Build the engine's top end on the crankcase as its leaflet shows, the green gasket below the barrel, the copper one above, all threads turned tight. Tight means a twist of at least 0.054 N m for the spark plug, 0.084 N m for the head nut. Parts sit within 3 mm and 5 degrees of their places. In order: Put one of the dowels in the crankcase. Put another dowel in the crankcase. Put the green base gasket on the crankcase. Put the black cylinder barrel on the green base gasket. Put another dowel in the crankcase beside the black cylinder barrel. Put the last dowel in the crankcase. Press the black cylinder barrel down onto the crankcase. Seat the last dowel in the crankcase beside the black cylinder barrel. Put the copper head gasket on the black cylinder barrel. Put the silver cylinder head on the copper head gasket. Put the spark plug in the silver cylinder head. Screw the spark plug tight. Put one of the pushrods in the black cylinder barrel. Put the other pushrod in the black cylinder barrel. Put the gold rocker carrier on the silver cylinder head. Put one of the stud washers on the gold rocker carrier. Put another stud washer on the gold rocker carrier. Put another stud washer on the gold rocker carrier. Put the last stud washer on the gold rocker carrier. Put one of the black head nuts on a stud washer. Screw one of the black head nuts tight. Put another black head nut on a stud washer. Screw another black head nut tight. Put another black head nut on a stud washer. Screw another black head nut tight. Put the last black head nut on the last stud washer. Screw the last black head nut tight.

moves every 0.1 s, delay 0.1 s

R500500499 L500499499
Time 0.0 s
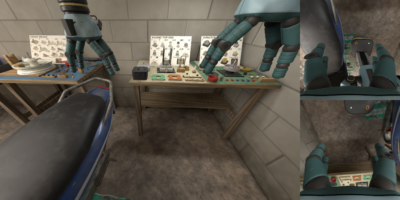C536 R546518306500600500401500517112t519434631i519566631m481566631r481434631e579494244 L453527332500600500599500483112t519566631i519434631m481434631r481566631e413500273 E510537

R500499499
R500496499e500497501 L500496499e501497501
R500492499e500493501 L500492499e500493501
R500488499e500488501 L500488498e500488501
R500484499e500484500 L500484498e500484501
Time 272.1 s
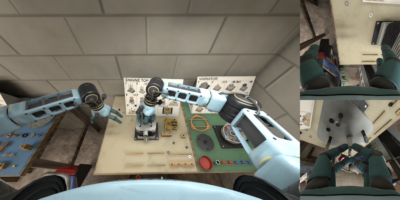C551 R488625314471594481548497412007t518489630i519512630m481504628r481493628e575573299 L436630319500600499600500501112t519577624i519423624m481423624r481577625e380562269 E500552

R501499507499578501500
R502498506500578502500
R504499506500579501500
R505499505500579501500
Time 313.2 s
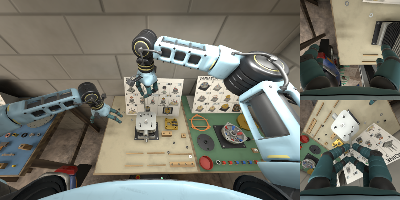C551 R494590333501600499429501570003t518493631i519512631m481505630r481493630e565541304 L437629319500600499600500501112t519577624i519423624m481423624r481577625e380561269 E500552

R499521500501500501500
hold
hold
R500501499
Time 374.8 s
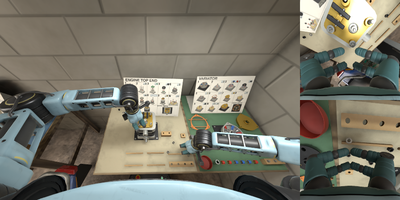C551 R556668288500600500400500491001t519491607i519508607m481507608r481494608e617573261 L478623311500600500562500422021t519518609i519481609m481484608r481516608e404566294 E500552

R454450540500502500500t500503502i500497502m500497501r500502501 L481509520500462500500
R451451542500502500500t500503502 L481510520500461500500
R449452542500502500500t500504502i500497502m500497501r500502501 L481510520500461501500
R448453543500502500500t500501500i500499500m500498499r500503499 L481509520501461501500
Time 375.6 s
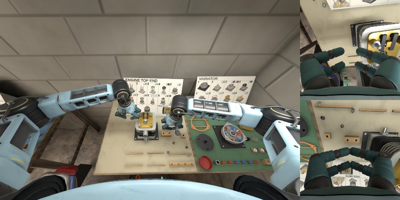C551 R528640312501600500400501495000t519494609i519506609m481506610r481494610e600573285 L468629323500600499599500490022t519519609i519481609m481481609r481519609e400568290 E500552

Rr500503497
Rm500497497
L500499499500500500500
Rt500501499
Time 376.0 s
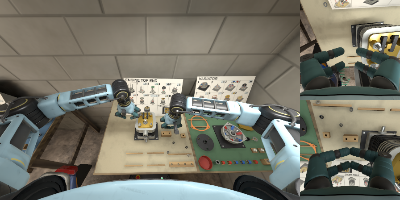C551 R527639313500600500400500495000t519494609i519506609m481506610r481494610e598573287 L467629324500600500600500492022t519519609i519481609m481481609r481519609e399569290 E500552

Ri500498498r500503498
R503502496t500500499i500499498m500499498r500501498
R510508489502500500500t500494500i500505500m500505500r500494500
R520517481503500500500t500488500i500512500m500513500r500486500
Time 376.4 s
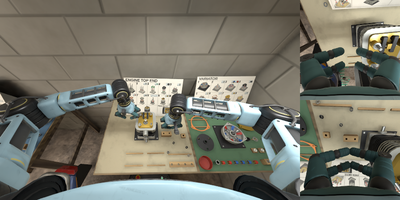C551 R528640313500600500400500495000t519493609i519506609m481507609r481494609e598573286 L467629323500600500600500492022t519519609i519481609m481481609r481519609e399569289 E500552

R531527472505500500500t500486500i500515501m500515500r500484500
R539535465506500500500t500490500r500488500
R545539460507500500500i500506500
R547541457507500501500t500499500r500498500
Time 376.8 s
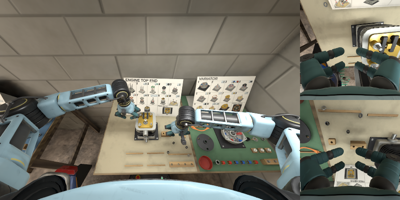C551 R538649304500600506400500495024t519479609i519520609m481520609r481479609e606574278 L467629323500600500600500492022t519519609i519481609m481481609r481519609e399568290 E500552

R548542456508500501500 L500500499
R545542458507500500500m500499500r500501500
R539542464506500500500m500499500
R528539473504500500500
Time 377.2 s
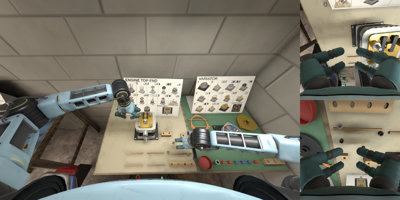C551 R553663291499599514400500495026t519479609i519521609m481522609r481478609e616573262 L467629324500600500600500492022t519519609i519481609m481481609r481519609e399569290 E500552

R516535484e501505493
R507526492e497507502
R502515497
hold
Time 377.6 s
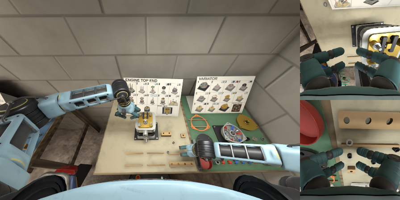C551 R559674286499599517400500495026t519479609i519521609m481521609r481479609e618574258 L467629324500600500600500492022t519519609i519481609m481481609r481519609e399569290 E500552

hold
hold
hold
hold
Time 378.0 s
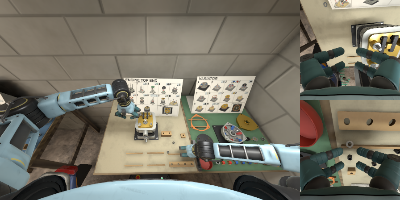C551 R559675286499599517400500495026t519479609i519521609m481521609r481479609e617575258 L467629324500600500600500492022t519519609i519481609m481481609r481519609e399569290 E500552

hold
R500504499501499500500
R500509498
R500512498e497509498
R500512498e497509497
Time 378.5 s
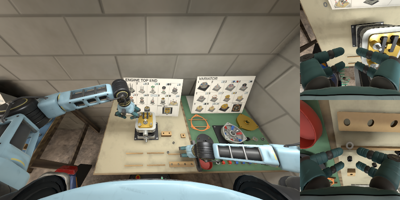C551 R559677286499598517400500495026t519479609i519521609m481521609r481479609e617575258 L467629324500600500600500492022t519519609i519481609m481481609r481519609e399569290 E500552

R499509498
hold
hold
Rt500504501i500495500m500495500r500505500
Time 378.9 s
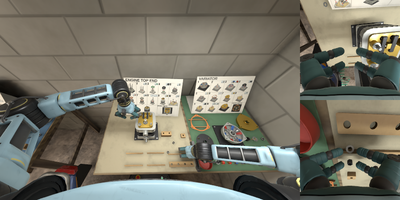C551 R559679286499598518400500495025t519479608i519521609m481521609r481479609e616578257 L467629324500600500600500492022t519519609i519481609m481481609r481519609e399569290 E500552

hold
R499501499i500495500m500495500r500505500
Rt500504501i500495500m500495500r500505500
Rt500504501i500495500m500495500r500505500
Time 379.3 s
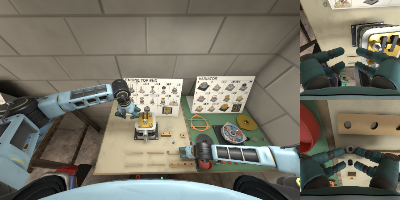C551 R559679286499598517400500495018t519482608i519516609m481516609r481484609e616578258 L467629324500600500600500492022t519519609i519481609m481481609r481519609e399569290 E500552

Rt500504501i500495500m500495500r500505500
Rt500505500i500495500m500495500r500505500
Rt500505500i500495500m500495500r500505500
Rt500505500i500495500m500495500r500505500
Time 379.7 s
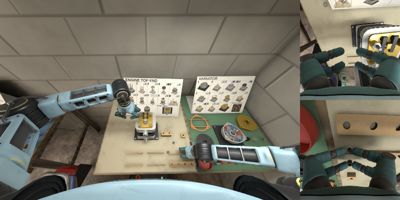C551 R559680285499598517400500495008t519487609i519511609m481511609r481489609e616578257 L467629324500600500600500492022t519519609i519481609m481481609r481519609e399569290 E500552

Rt500499500i500500499m500495500r500505500
Rt500501499i500499499m500497500r500503500
Rt500503498i500496497m500499498r500502498
R500500500t500504498i500494497m500498497r500503497
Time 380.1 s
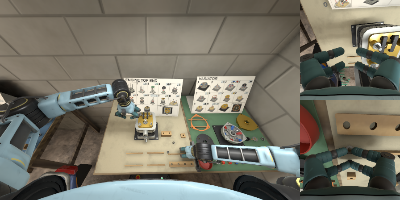C551 R559680286499598517400500495007t519488609i519511610m481507609r481493610e616578258 L467629324500600500600500492022t519519609i519481609m481481609r481519609e399569290 E500552

hold
hold
R500499497498500500500
R499499495496500500500i500494496
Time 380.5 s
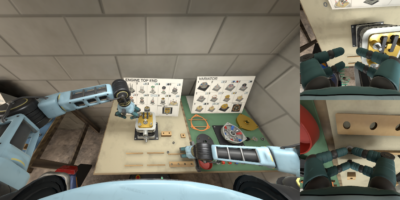C551 R559680286499598517400500495007t519488609i519511610m481507608r481494608e616578258 L467629324500600500600500492022t519519609i519481609m481481609r481519609e399569290 E500552

R499500492493500499500
R499501491491500499500t500503499i500495497m500499500r500501499
R499503492491500499500t500502499i500496497r500500499
R499505495491500500500
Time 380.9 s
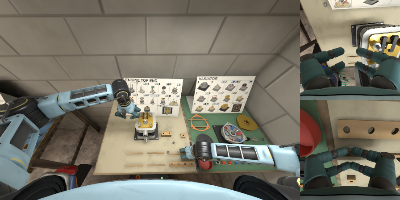C551 R559680283500600510400500495006t519488609i519511610m481507608r481494608e616578258 L467629324500600500600500492022t519519609i519481609m481481609r481519609e399569290 E500552

R499507498492500500500
R499507499494500500500
R500506500496500500500
hold
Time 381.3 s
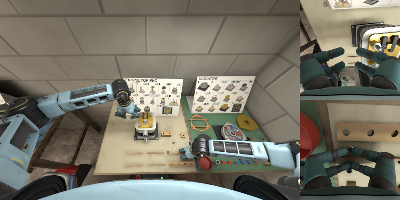C551 R559682282500600501400500495006t519488609i519510609m481507608r481493608e615579260 L467629324500600500600500492022t519519609i519481609m481481609r481519609e399569290 E500552

hold
R500502499
Rt500503499m500499499r500502499
Ri500495498m500498499
Rt500504498m500498498r500503498
hold
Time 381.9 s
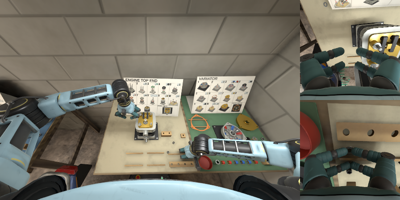C551 R559682282500600500400500495006t519488609i519511609m481506608r481494608e614579261 L467629324500600500600500492022t519519609i519481609m481481609r481519609e399569290 E500552

Ri500495497
hold
R500499499 L497502501500497500500
R500495499 L493505505500491500500
R500489499 L488510510500483500500
R500484499t500503499i500496498m500499500r500501500 L482515515500476500500
R497478501t500502499 L477520519500470500500
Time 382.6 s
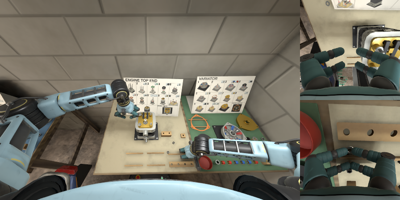C551 R559681282500600500400500495006t519488609i519511609m481506608r481494608e615579260 L465631325500600499600500500022t519519609i519481609m481481609r481519609e398569289 E500552

R494470505 L473522522501465500500
R485462513 L472524523501463500500
R474455524500501499500m500499499r500501499 L473524523501462501500
R464452534i500495497e488499529 L475525523501462501500
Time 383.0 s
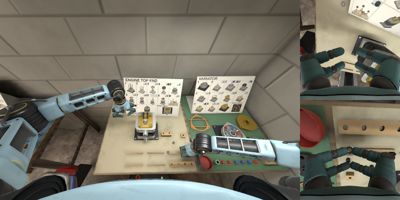C551 R557672284499600500400499495006t519488609i519511610m481507608r481493608e617575260 L458638333500600499593500536022t519519609i519481609m481481609r481519609e397572287 E500552

R458450540500501500500t500503498r500502499e481500538 L477524523501462501500
R455450542500501500500m500498499 L479525522501461500500
R453452543i500494497m500498498r500503498 L481524521501461500500
R451453543500501500500 L483524520501461500500
